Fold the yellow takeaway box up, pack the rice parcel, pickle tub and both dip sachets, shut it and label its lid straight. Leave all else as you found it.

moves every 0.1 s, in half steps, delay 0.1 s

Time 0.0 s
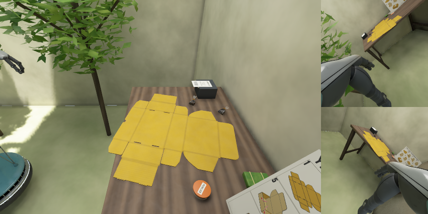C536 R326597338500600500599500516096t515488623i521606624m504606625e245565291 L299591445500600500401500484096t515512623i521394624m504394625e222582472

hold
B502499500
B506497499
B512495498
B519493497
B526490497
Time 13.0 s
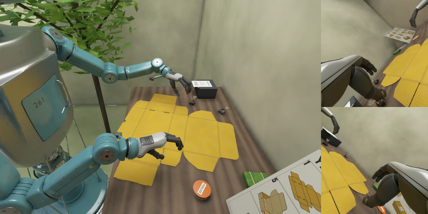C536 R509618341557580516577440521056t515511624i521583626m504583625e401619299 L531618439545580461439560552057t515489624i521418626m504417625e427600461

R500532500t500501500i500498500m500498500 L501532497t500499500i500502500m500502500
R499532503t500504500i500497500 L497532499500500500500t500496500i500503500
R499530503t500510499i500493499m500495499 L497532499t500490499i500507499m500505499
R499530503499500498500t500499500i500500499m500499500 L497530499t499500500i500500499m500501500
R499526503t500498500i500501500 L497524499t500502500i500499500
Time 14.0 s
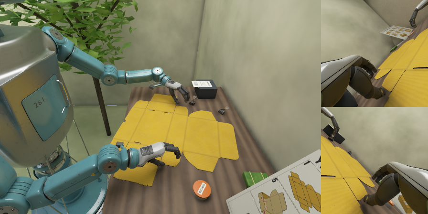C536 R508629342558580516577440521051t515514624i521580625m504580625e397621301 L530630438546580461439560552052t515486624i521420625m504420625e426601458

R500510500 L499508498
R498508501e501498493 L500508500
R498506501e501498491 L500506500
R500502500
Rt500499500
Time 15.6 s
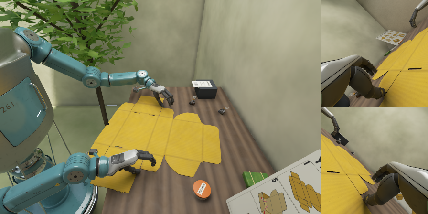C536 R486631335558580516577440521052t515513625i521580625m504580625e375621294 L508631431546580461439560552052t516487625i521420625m504420625e405601451

hold
Lt499502500
Lt498502500
hold
Lt497502500
hold
Lt497501500
Rt500499500
R507500501500492500500 L486502502500498500500t497501500
R517502504500476500500 L459502506499492498500t497502500
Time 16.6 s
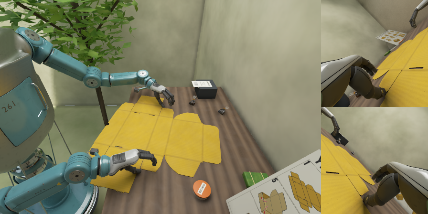C536 R487631336558580516577440522052t515513625i521580625m504580625e376620292 L508631431545580461439560552052t515487624i521420625m504420625e404603452

R524502505501464497500 L438502508499488498500
R525502503501460497500 L431502506499488498500
R522502502502462499500 L435502505497490499500t501503500
R518502501502466499500 L443502504497492499500
R504504494502478499500 L452502504499494498500t502504501
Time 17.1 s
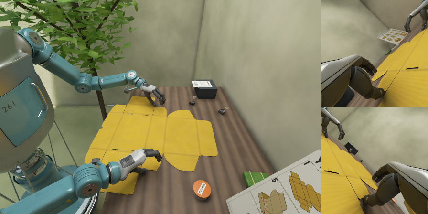C536 R492631338551579534565439544052t515513624i521580625m504580625e395601269 L493631433550579465435561546051t513486624i521420625m504420625e383614455

R485504491 L461502501t503504501
R479502496 L476504499
L488504498t503504500
Lt503505500
hold
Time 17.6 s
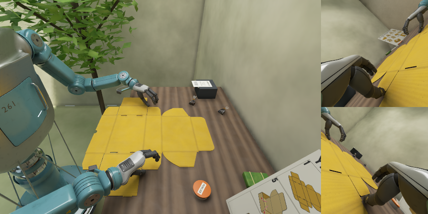C536 R490631337549579538562438548051t515514624i521580625m504580625e394598265 L486631433551579466435562544051t514486625i521420625m504420625e377616456

R498502501
L500504500
Lt502505500
R492490512t500497499 L503498503
R476468531 L512490508
R455456549500498500500t500499500 L518484512497504499500t501505499
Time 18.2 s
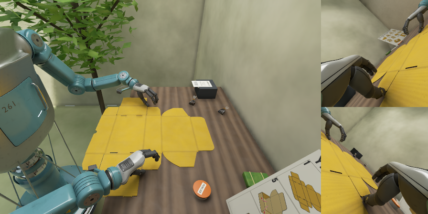C536 R488630339549579538562439548053t515512624i521580625m504580625e392601267 L487630434551579466435561544053t516488625i521420625m504420625e379615457

R436464560t500501501 L519484514497510497500t499500500
R427478564 L518490512496514495500t499497500
R422490564498498501500 L515494509496514495500
R420498563499492503500 L512498508496516495500t499497500
R417506562497490503500 L511500506495516493500
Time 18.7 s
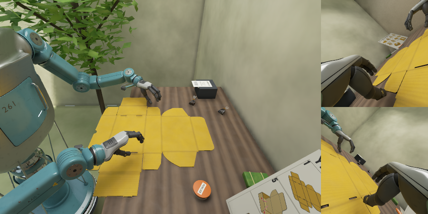C536 R470623355547580538562439550052t515513625i521580625m504580625e380613276 L491627436550576458441565549053t516488625i521420625m504420625e387611458

R417510562496488506500 L511500506495516493500
R418510564496488506500 L509502505494516496500
R420510563497488503500 L509504505496514495500
R418512564497488503500 L508508503497512497500
R430518552497490503500 L504510500497508499500
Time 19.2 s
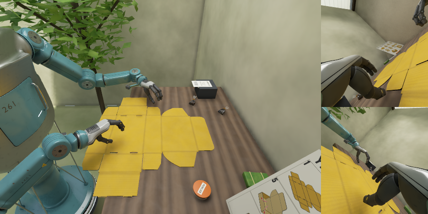C536 R448625372540582540558443558052t515513625i521580625m504580625e370620285 L494628437547571448452570553052t515487624i521420625m504420625e396606458

R452532535497494503500 L502512499
R473536519499496503500 L499510498
R490528508
R500520500 L500502500
R502520499
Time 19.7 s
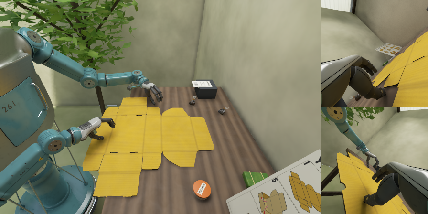C536 R439632379537584540557445561052t514513625i521580625m504580625e366621287 L494630437546571446454571554052t515487624i521420625m504420625e397605457

R502516499 L501500491
Rt501500499 L500500474
L501502461
Rt501499499 L500500457
R503492501 L500500468
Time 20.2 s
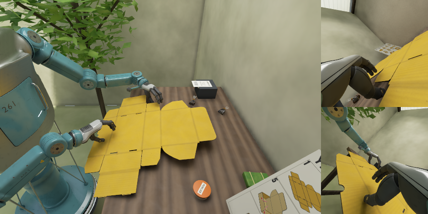C536 R439635378537584540557445562051t515514624i521580625m504580625e365621287 L494630431545571446454571554052t515487624i521420625m504420625e396608454

R503476501t501498500 L500500483
R518470501493496505500t500502501i500499500m500499500
R540474499483486511500t500507500i500495499m500498499
R561486497471478518500t500513499i500492499m500496499
R573500494463474521500t501515498i500491499m500495499
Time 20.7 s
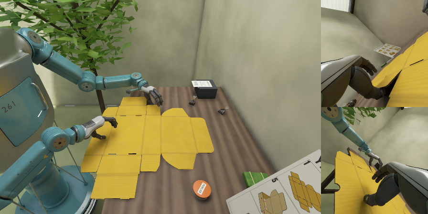C536 R443630378532587537556451567049t516515624i521579625m504580625e375619287 L494630428545571446454571554052t515487624i521420625m504420625e395609453

R578506494460472525500t500497501i500502501m500499501
R579506494459470525500m500501501 Lt501499500
R571510495464472523500t499490501
R555520497473480518500i500502500
R534528499483488511500
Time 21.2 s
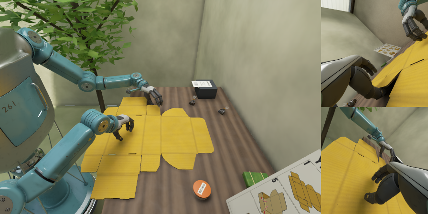C536 R463632375504600506540493591045t515517624i521577626m504577625e412598295 L494630428545571446454571554052t515487624i521420625m504420625e395609453

R514528498
R504522498498498501500 Lt500499500
R499520498
L503502501500500500500
hold
